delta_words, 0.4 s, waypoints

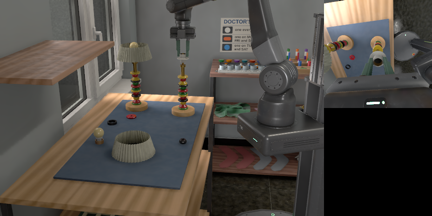R 87 400 1816, 0 100 0, 97 0 -23, 29. Base. Camera 699, -1 34 94, 100 2 0

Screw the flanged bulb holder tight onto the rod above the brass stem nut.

R down 6 near 1 tipaway 0 close 8 B500500500
